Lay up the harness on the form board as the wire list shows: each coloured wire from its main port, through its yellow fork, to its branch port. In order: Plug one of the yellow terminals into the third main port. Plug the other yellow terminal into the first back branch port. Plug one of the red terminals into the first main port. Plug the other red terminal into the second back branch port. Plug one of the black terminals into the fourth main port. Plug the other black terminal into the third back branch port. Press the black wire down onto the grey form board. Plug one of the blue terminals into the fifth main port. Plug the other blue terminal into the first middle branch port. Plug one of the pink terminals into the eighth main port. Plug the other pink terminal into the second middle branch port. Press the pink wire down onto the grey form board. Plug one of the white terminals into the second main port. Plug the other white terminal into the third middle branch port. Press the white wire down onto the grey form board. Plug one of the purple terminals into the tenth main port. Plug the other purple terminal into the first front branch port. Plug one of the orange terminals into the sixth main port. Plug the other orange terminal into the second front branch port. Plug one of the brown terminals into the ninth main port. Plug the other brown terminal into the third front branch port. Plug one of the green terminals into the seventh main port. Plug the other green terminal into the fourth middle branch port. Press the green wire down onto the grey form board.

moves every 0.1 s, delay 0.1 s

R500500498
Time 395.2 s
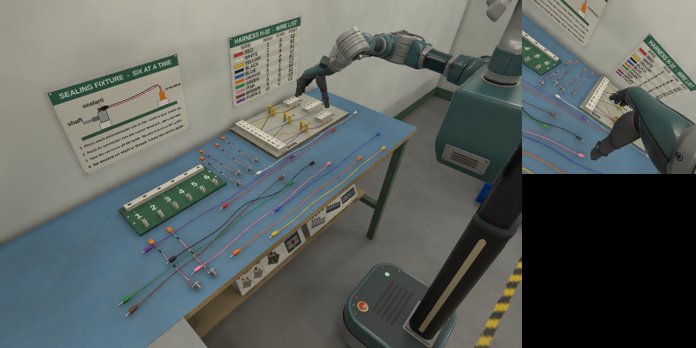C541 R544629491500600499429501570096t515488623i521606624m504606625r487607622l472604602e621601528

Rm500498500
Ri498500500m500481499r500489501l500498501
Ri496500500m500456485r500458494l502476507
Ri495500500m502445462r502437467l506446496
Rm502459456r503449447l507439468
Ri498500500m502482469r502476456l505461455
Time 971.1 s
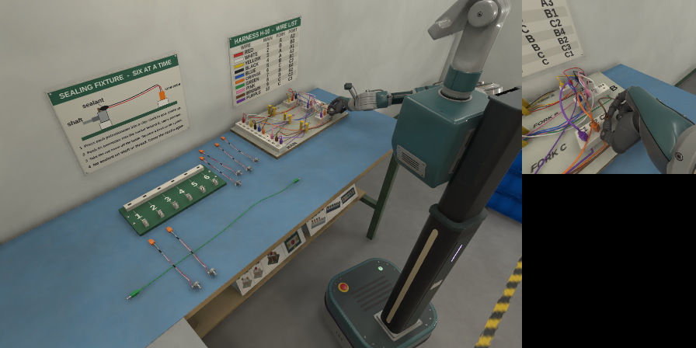C541 R581695583431571513516497599002t519534607i519556608m507546562r490543556l478542551e690647535

R508484497t500497501i500503500
R512479497t499495500i499506500m500499504r500498503l500499503
R511480496t499498499m500499506r500497504
R507487497t499500499r500498507l501498506e508490500
Rm500500506l501500503
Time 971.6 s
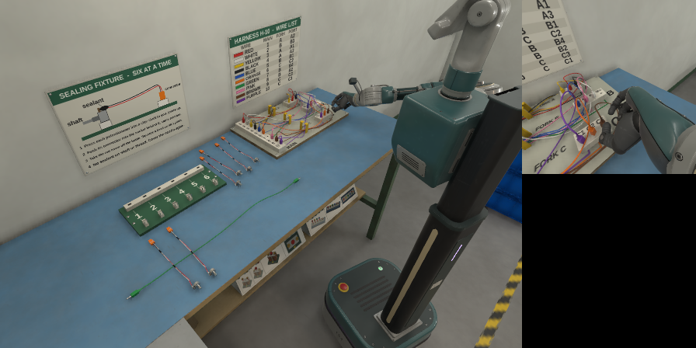C541 R586687582431571513516497599010t518529607i518563608m507544567r490541559l478541554e695643535

Rt500501500m500500506r500500504l500501503
R499500499m500499505r500500502l500500502
Rr500500502l500500502
R500491498r500500502
R501476497m499500501l501499501
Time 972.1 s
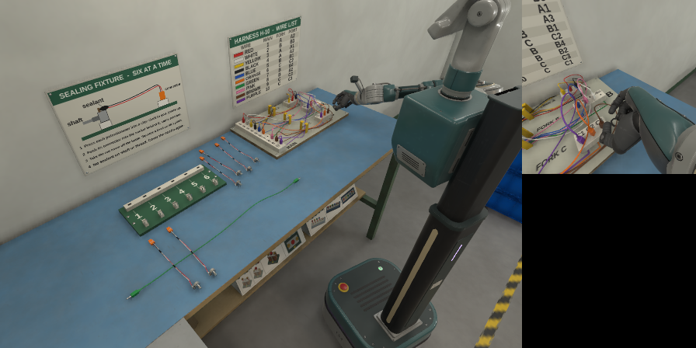C541 R586686582431571513516497599008t518531607i518563608m507544573r490540565l478540558e695642535

R501460490501498498500
R498450479502495493500e502474506
R492457465504490487500l500500501e494471509
R484476453505485482500
R479494446506482479500
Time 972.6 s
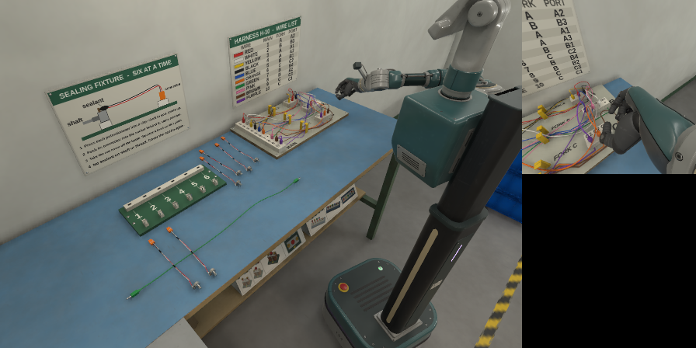C541 R585668572439578510506493600008t518531607i518564608m506544574r490540566l479539559e694631538

R478500444507481478500
R479501444507481477500e460485512
R479501444506481477500e454482511
R478501444506482477500e447482509
R478501443506482478500e444483506
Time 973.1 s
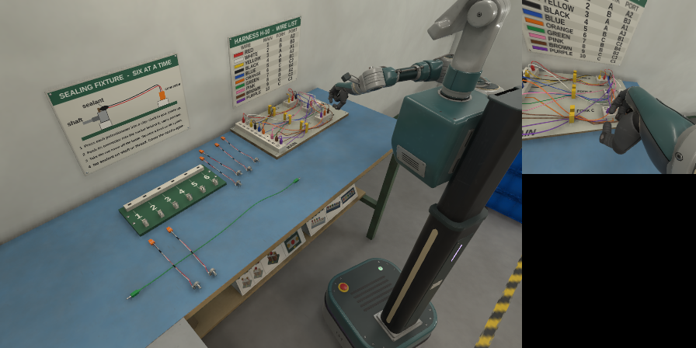C541 R575668544471596503470487594008t518531607i518564608m506544574r490540566l478539560e673623544

R478501443506481478500e438480501
R479501444506481478500
R479501446506482478500
R481501448506484479500
R485501460504487484500
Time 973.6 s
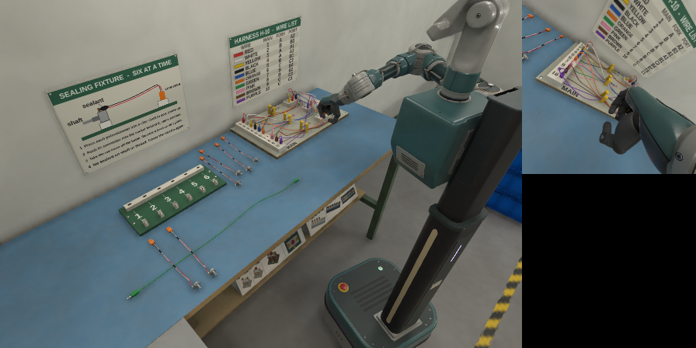C541 R565669518507599510438497579008t518531607i518564608m506544574r490540566l478539560e640615542

R493500479
R499500495
hold
hold
B499501500
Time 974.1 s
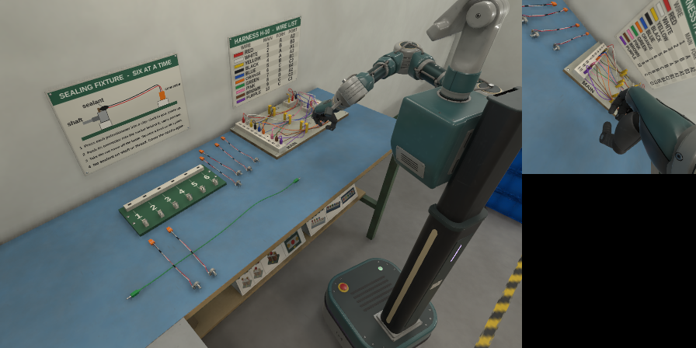C541 R563669510517598513432502573008t518531607i518564608m506544574r490540566l478539560e634614540

B496508500
R499500499501500500500 B490519500
B484534500
B477546500
B473554500
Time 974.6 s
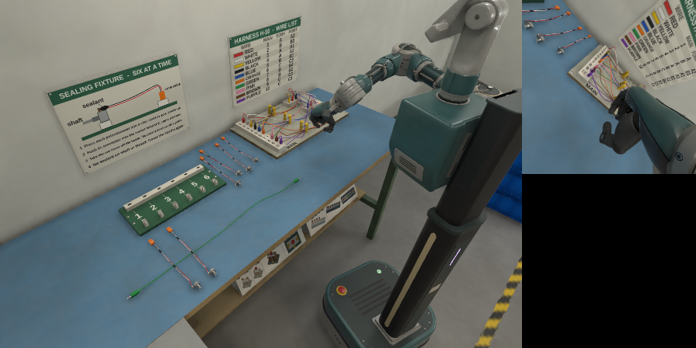C541 R557669503516598513432501573008t518531607i518564608m506544574r490540566l478539560e626614529

B471557500
B473555500
B475549500
R501500501 B480540500
B486528500
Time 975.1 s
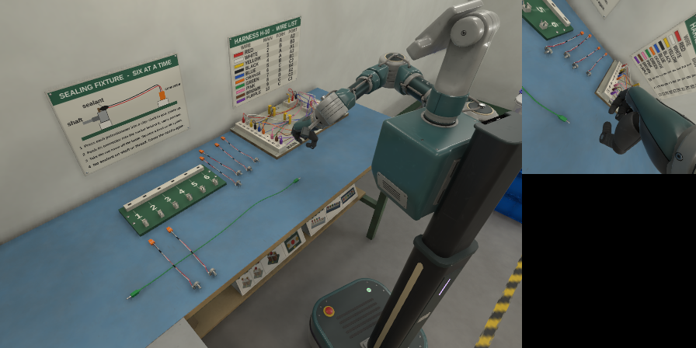C541 R538669478517598514432501573008t518531607i518564608m506544574r490540566l478539560e609614506

B494513500
hold
hold
hold
hold
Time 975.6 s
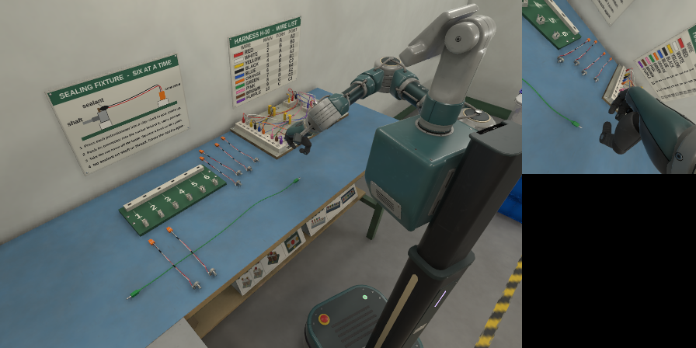C541 R536669475516598513432502573008t518531607i518564608m506544574r490540566l478539560e607614503

hold
hold
hold
hold
R500512499
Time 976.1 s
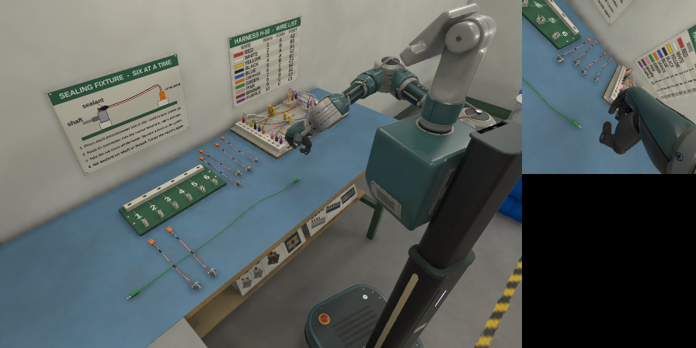C541 R535669474516598513432501573008t518531607i518564608m506544574r490540566l478539560e607614503

R500526498
R501541497
R501547497
R501545498e498523498
R501535498
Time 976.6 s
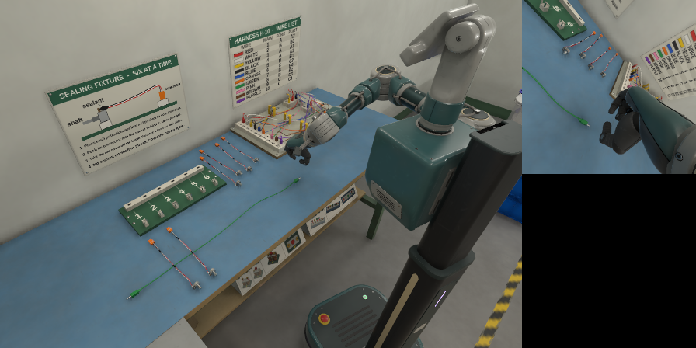C541 R536686474517598513432502573008t518531607i518564608m506544574r490540566l478539560e606625503

R500519498
R500507498
hold
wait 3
R501500500
hold
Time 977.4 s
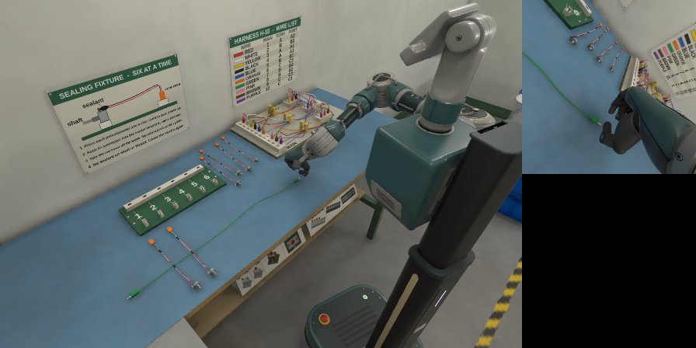C541 R536693474517598514432501573008t518531607i518564608m506544574r490540566l478539560e606627503

hold
hold
R499509498
R498519497
R499525497
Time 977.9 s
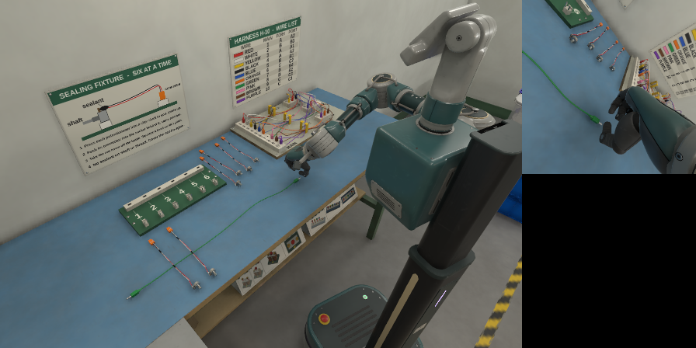C541 R536696473517598513432502573008t518531607i518564608m506544574r490540566l478539560e605629502

R499524498501499500500
R500520498
R499514499e498506498
R500507499e498501499
R500502499
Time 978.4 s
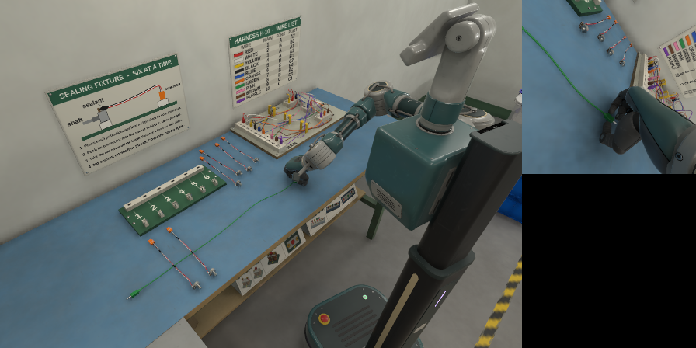C541 R536705473517598514431501573008t518531607i518563608m506543574r490540566l478539560e604634501

hold
R500501499
Ri500499500
Rt500505500i500495500
R500500499499501499500
hold
Ri501495500
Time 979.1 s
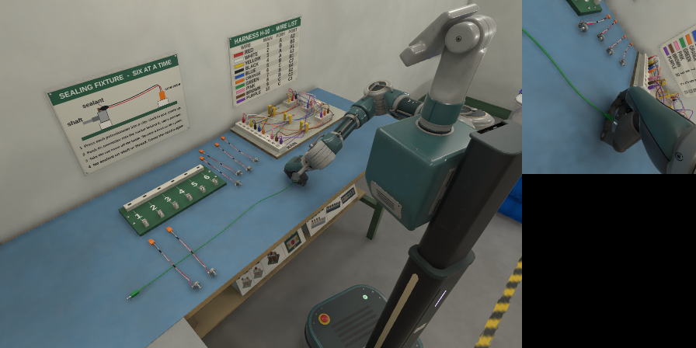C541 R536705473517598513432502573002t518535607i518560608m506543574r490540566l478539560e604634501

R500500498t500501500i501495500
Rt500502500
Rt500501498i500498498r500500499l500500499
Rt501504496i501495496m500500497r500500497l500500497
Rt501507495i501492495l501500497
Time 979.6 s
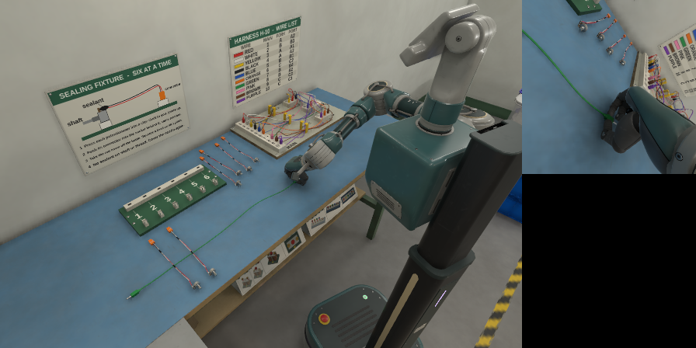C541 R536705473517598513432502573000t518535606i519557607m506543574r490540565l478540559e604634501

Rt501505497i501494497m501500497r500500497
Rt500504499i500496499m501500497r500500497l501501498
R500499500t500503499m500500497l501500498
R502495502i501497499m500500497r500500497l500500498
R506491506m500500497r500500497l500500498
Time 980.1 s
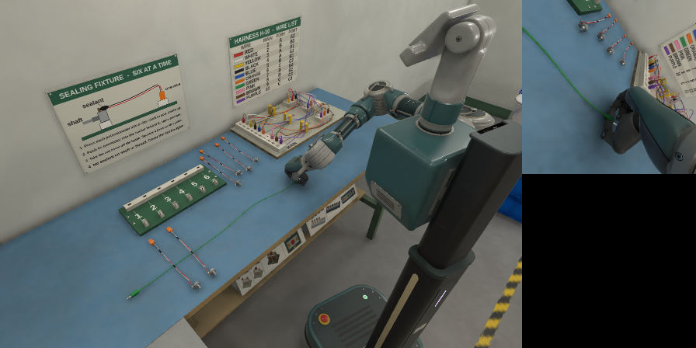C541 R536705474517598513432502573000t518535606i519557608m506544568r490540561l479540555e605633501

R514491515m500500497l500500498
R521495524
R526498530t500504499i500496498m500501498r500501498l500501498e538489513
R527499532e539488511
R526499531
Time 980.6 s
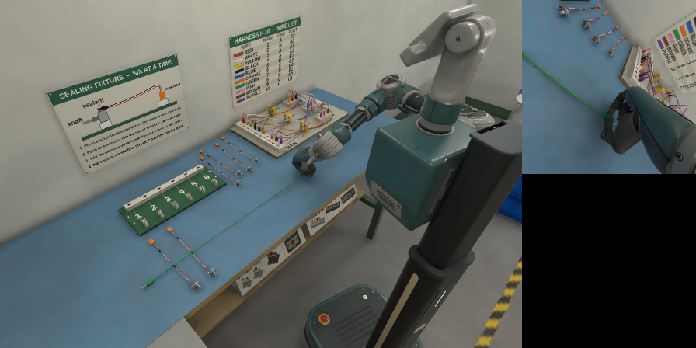C541 R547702485517598513432502573000t518536606i518557608m507544565r490541558l478541552e620629506

R526499531m500500499r500502499
R527499531501500500500
R527499531e541490503
R526499531e540490501
R526499531e539489499
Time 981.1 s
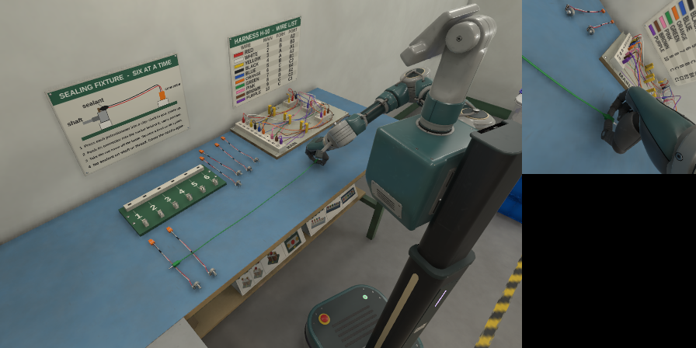C541 R560702501517598514432501573000t518536606i518557608m507544564r490543557l478541552e640624508

R527500531
R527499531
R526499531
R526498531
R526499531e531493492
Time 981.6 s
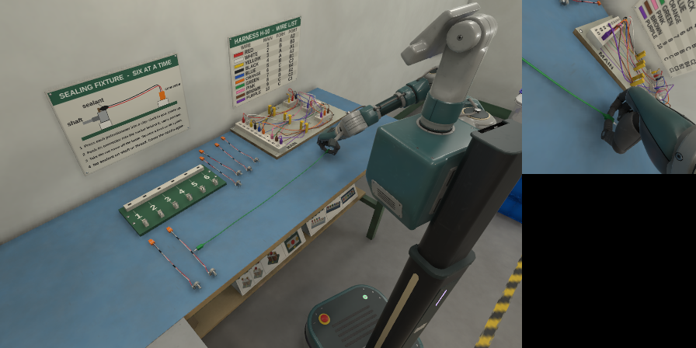C541 R574702517517598513432502573000t518536606i518557608m507544564r490543557l478541552e658621505

R527499531e530493491
R527499532501500500500e526493491
R527499532
R526499531
R526499531
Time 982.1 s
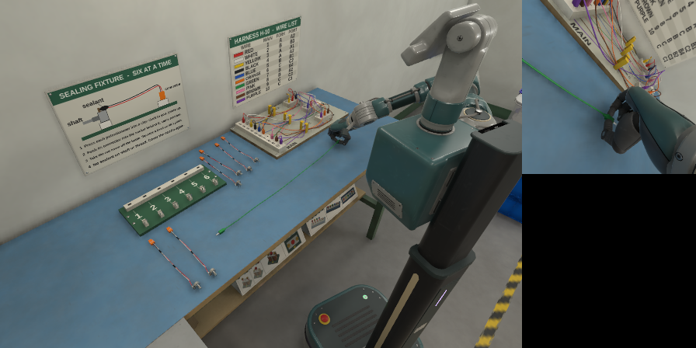C541 R588702533517598514432502573000t518536606i518557608m507544564r490543557l478541552e672618501

R526498531t501503499
R527498531501501500500l500501500
R527498531t501505498i501495497e514496492
R527499531t501504498e510495494
R526499531i501496498
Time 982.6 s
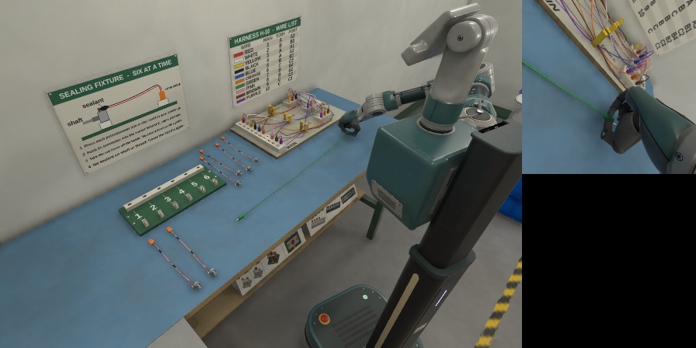C541 R602701549517598514432501574000t518535606i519557608m507544564r490543557l478542552e679617497

R526499531i501495497
R526500530i501496498m500501499r499500499
R524501527501500500500i501495497l500500499
R518504519t500506498i501494497
R511507511t500505498i501495497
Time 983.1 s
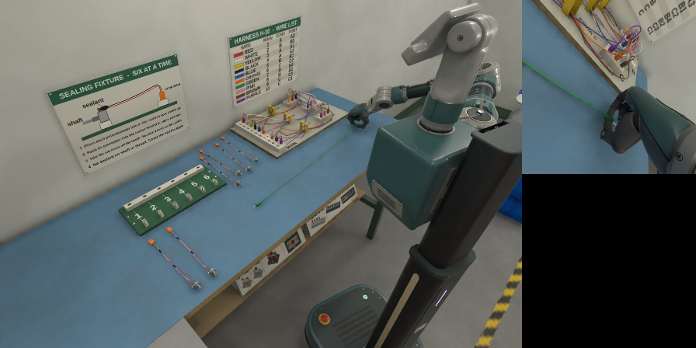C541 R615702563517598514432501574000t518535606i519557608m507545563r490543556l478542551e682616495

R505505504t500502499i500498499l500500501
R501502500t500499500i500501500
Rt500498500
Rt500497500i500502500
Rt500497500i500503500
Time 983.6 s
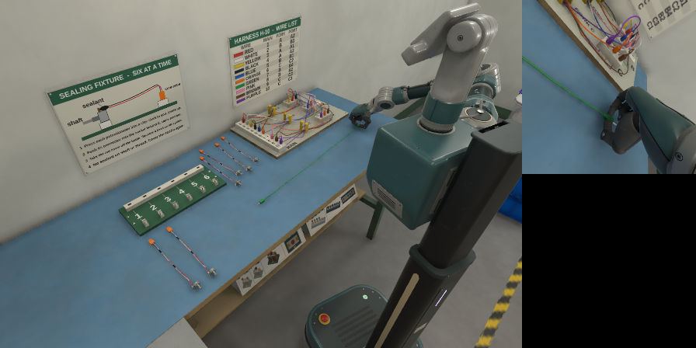C541 R616704564517598514432501574003t518534606i519558608m507545563r489543556l477542552e682617495

Rt500495501i499506500m500499502r500500502l501500501
Rt500498500m500498506r500499504l501498503
Rt500499500m500498507l501498505
Rm500499507r500498506
Rm500500505l500500503
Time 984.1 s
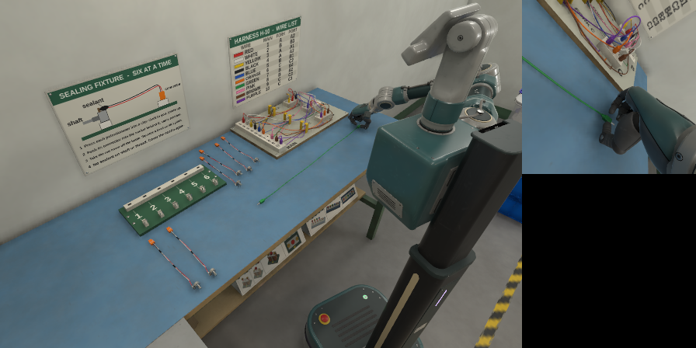C541 R616704564517598514432501574009t518530606i518564608m507543570r490541561l478540556e682617495

Rm500500504r500499505
Rr500500502l500500502
Rr500500502
hold
Rl501499501
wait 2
R500483498
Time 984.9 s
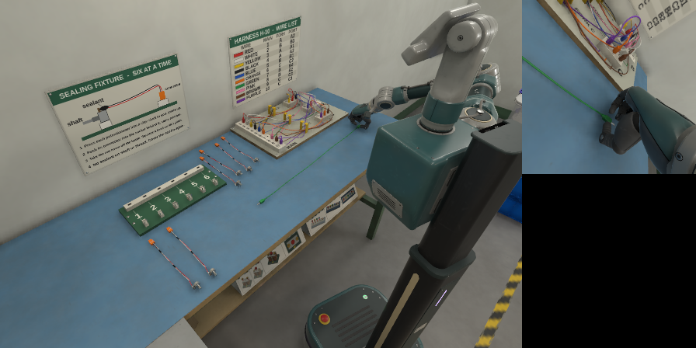C541 R616704564517598514432501574009t518530606i518564608m507543574r490540566l479539559e682617495

R501465497e512493492
R502446497e514488490
R502438496
R497434492
R490439483499500501500
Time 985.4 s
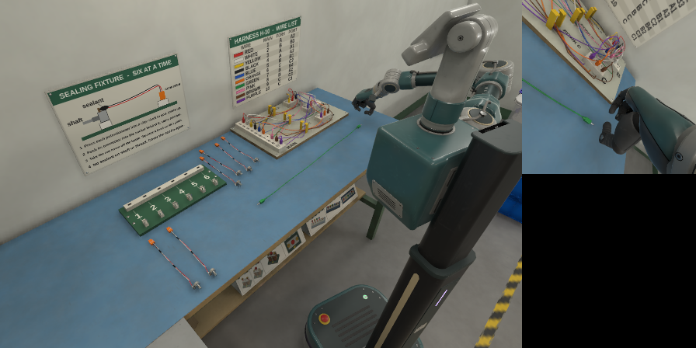C541 R616679563516598514432500574009t518530606i518564608m507543574r490540566l479539559e688611490

R475457470497500502500
R463477459496500503500e494489503
R454493452495499503500e488491508
R453498451495499504500e484491510
R453501450495500504500
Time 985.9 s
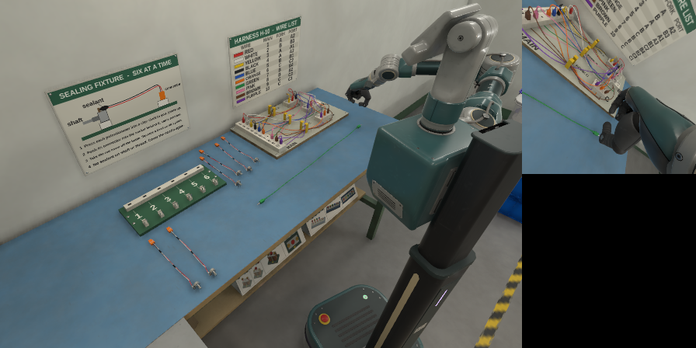C541 R598667544511599509432501573009t518530606i518564608m507543574r490540566l479539559e685606492

R454501450495500505500
R453501450495499505500
R453501451495499504500e469494516
R453501450495500504500e465492516
R453501450496500504500e461494516
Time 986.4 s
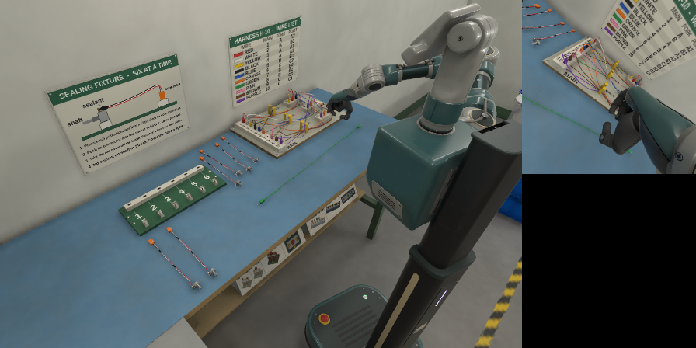C541 R574668520503600501432502573009t518530606i518564608m507543574r490540566l479539559e670603500

R453501450495499505500e459498515
R453501450495499505500e453497513
R454501450495500505500
R454501450496500504500
R454501450495499504500
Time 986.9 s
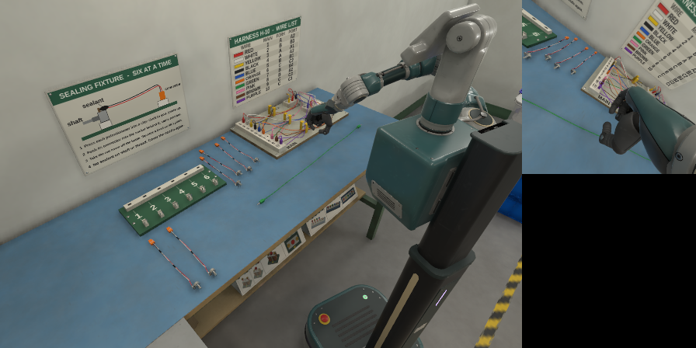C541 R550668496496600494431502573009t518530606i518564608m507543574r490540566l479539559e646602506

R454501451495499504500e444503502
R454502451496500505500e442505498
R454506451496500505500e444508496
R457516452495500505500e446518493
R460526456495499505500e449526490
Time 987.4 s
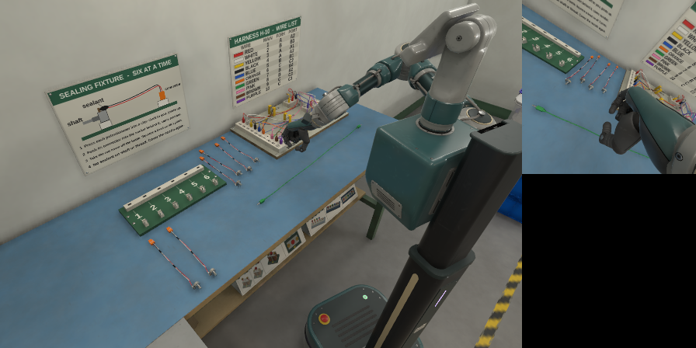C541 R526671472488598486431502572009t518530606i518564608m507543574r490540566l479539559e617605505

R464537460495499505500e456537490
R469544465495500505500e463541489
R476542471495500505500
R482534478497500504500
R490519488
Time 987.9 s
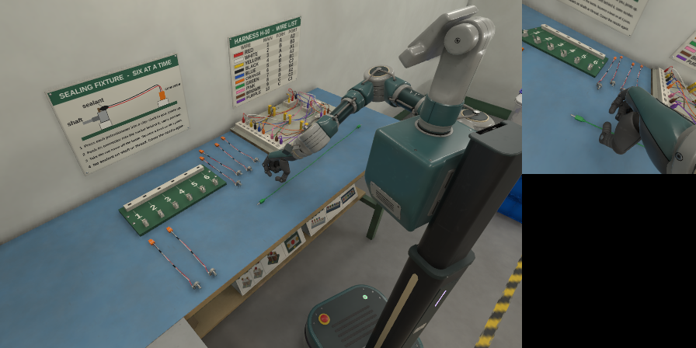C541 R511690456481596478430502571009t518530606i518564608m507543574r490540566l479539559e599623500

hold
R500500500500500501500
R501500500
hold
R498504496498500501500
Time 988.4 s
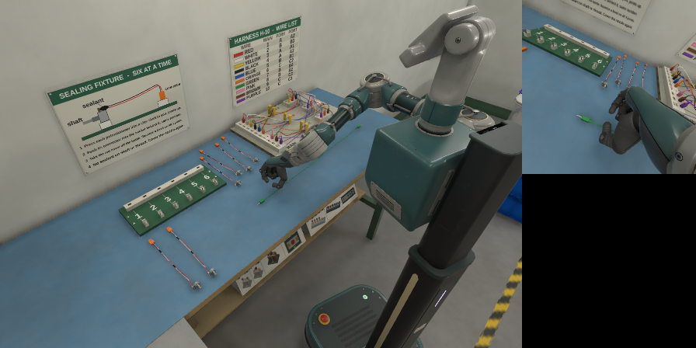C541 R510692455480595478430501572009t518530606i518564608m507543574r490540566l479539559e598626500

R494509491495500504500
R490515487493500507500e502522497
R488519485492500509500e503529496
R488520485492500509500e504532495
R490521487492500508500e505532495
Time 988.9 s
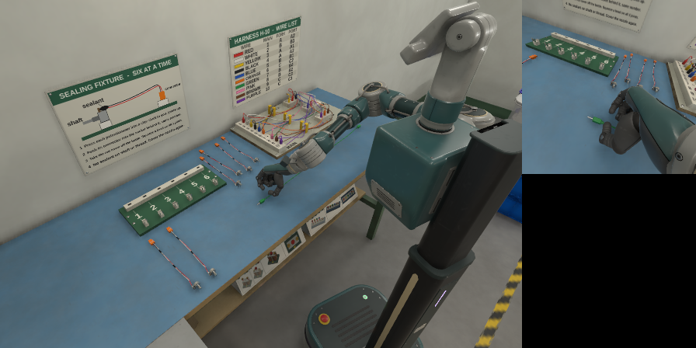C541 R505700449469589468430502571009t518530606i518564608m507543574r490540566l479539559e599637498

R493517492495500506500e504522496
R498515496
R500509498
R500504499
hold
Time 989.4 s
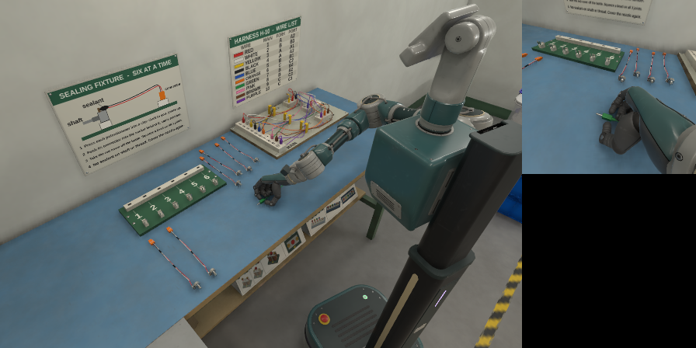C541 R503706447465586464430501571009t518530606i518564608m507543574r490540566l479539559e600644496

R500501499
Rt499500500
Rt499503500i500497500
Rt499505500i500495500
R500500499
Ri501495500
Rt500502500i501495500
Ri501495500
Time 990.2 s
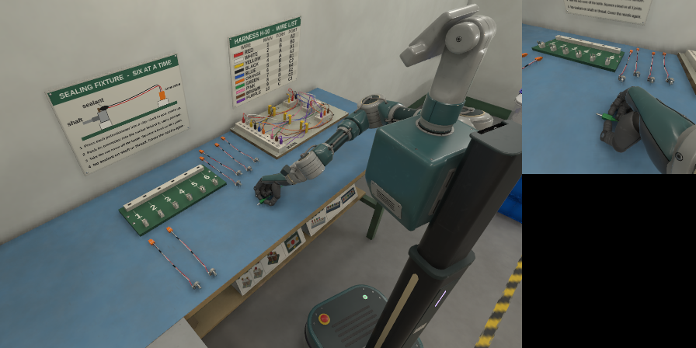C541 R503706447465586464430501571002t518534607i518558608m507543574r490540566l479539559e600644496

Rt500498500i500499500
Rt501507495i501493495m500501499r500500498l500500499
Rt502516490i503486489m500500497r500500497l501500497
Rt502519488i503484488
Rt501514493i503487492m500500497r500500497l501501497
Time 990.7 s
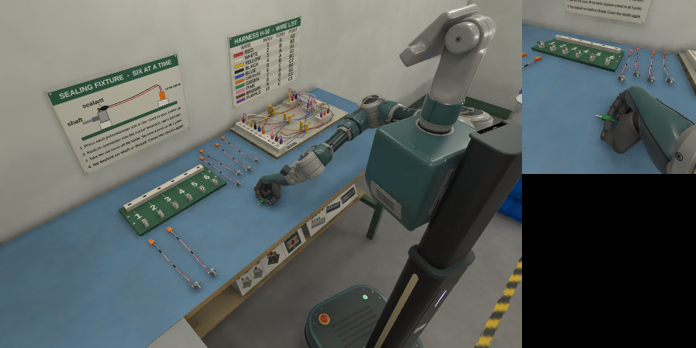C541 R503706447465586464430501571000t518535606i519556607m507543572r490540564l479539557e600644496

Rt501509495i502491494m500500497r500500497
Rt500508496i501492495m500500497l500500498
R500494499m500500497r500500497l500500498
R500482499m500500497l500500498
R500470502502498499500e498476506
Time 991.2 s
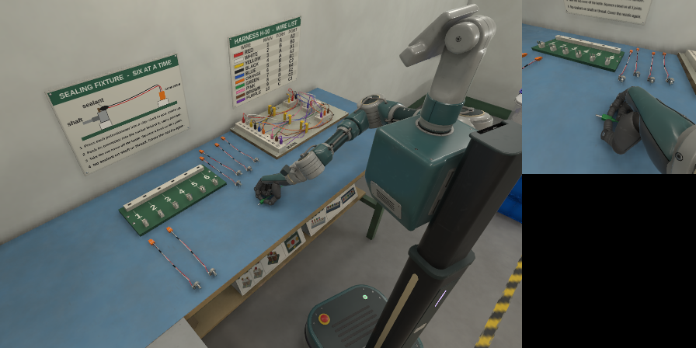C541 R503704447465586464430501571000t518535606i519556607m507543567r490540560l479540554e600643497

R500463506505495498500m500500497r500501498l500501498e497463508
R499463513510490497500t501509495i502490494r500501498e497452508
R498467519515485495500t501508496i502491495m500501498
R498470523519482494500t501509495i502490494r500501499l500501499
R498473523520481494500t501508496i502492495m500501499
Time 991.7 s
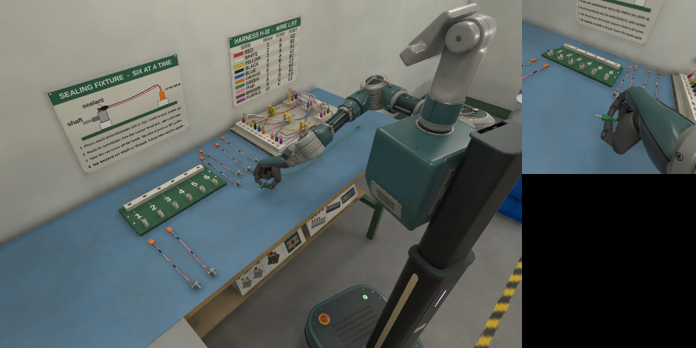C541 R503687454475593473419495559000t518535606i519556608m507544564r490541557l478541552e599619500

R498473523521481494500r500501499
R498474524521481493500r500501499
R498474524520481493500t501510495i502489494
R497474524520481494500e500455488
R498474524520480494500
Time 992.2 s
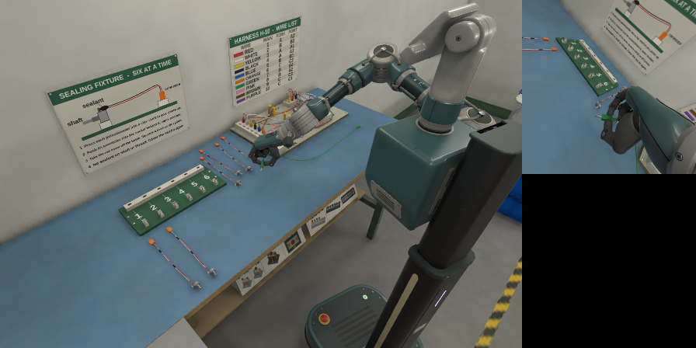C541 R503674467491600501404491526000t518535606i525555608m507545563r490542556l478542551e598595496

R498473523521480494500
R498474523521481494500t503511494r500501499
R498474523521481493500
R498479518516485495500i495491494
R499489509508492497500t504511495i494490494
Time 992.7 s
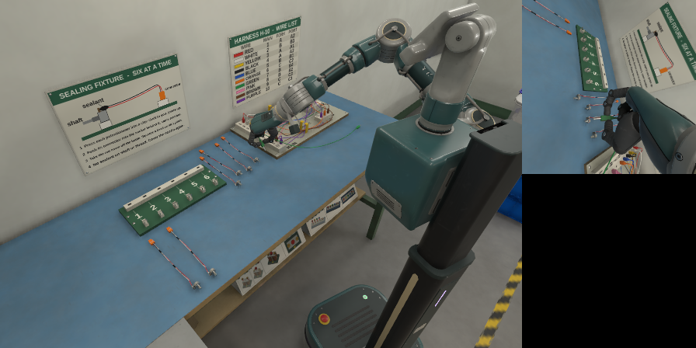C541 R502661481496594533400500490000t516536606i526554607m507545563r490543556l478542551e599580490

Rt505512494i495489493
Rt505511494i495490493
hold
Ri501490494
hold
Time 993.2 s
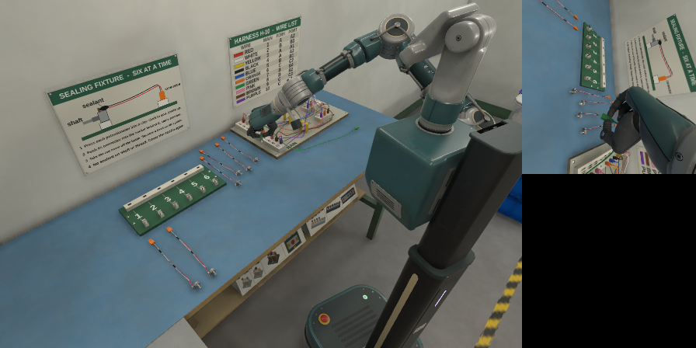C541 R502659482496593536401502486000t520535606i519555608m507545563r490543556l478542551e599580490

hold
B504495500
B512487500
B523476500
R502500503 B532466499
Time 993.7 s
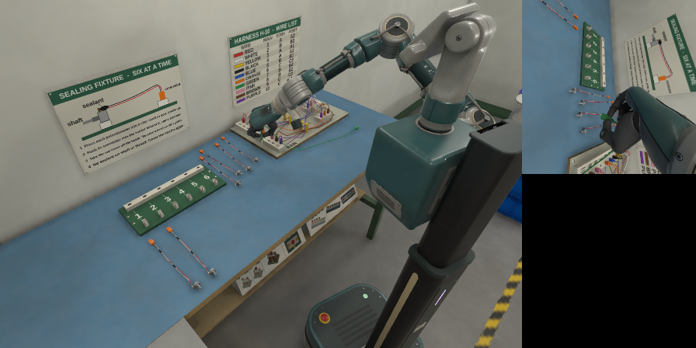C541 R503659485497593537401502486000t520535606i519555608m507545563r490543556l478542551e601580496

B540458499
B543453499
Rt501511495i502491494 B544453500
B542455500
B538460500
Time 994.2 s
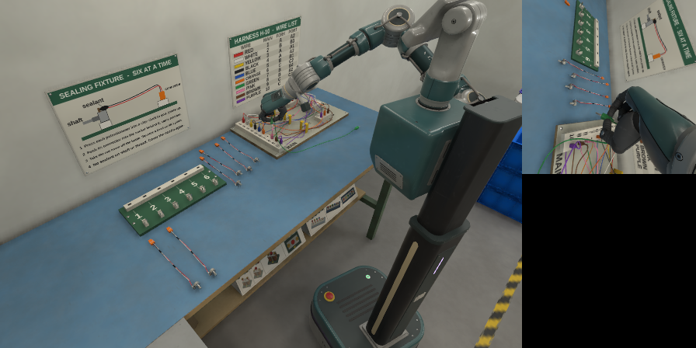C541 R514659514496593536401501487000t520535606i519555608m507545563r490543556l478542551e612580524

B531468500
B521478500
R499500496501500500500 B510489500
hold
R500499497
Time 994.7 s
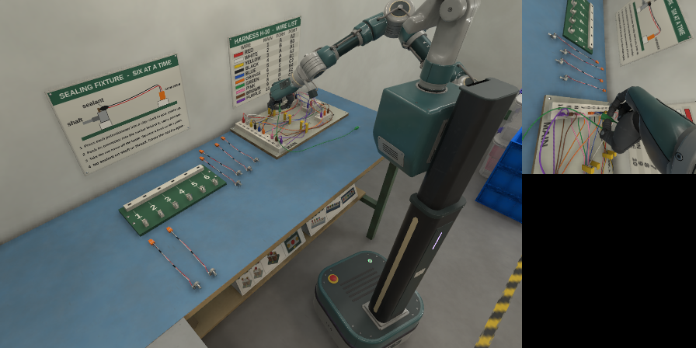C541 R520659530496593536401501486000t520535606i519555608m507545563r490543556l478542551e617579537

hold
hold
hold
hold
hold
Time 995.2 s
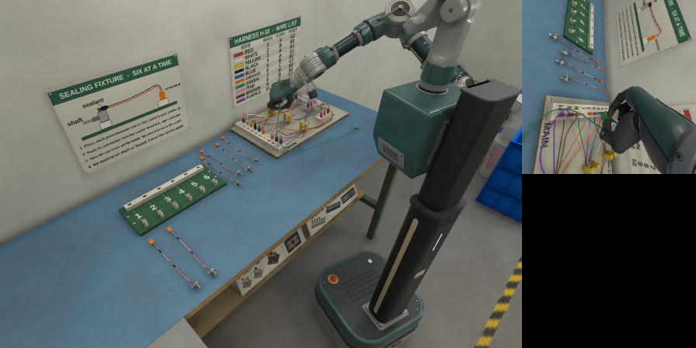C541 R520659530496593537401501487000t520535606i519555608m507545563r490543556l478542551e617579537

Rt500510495i502490494
hold
hold
Rt502511494i496489492
hold
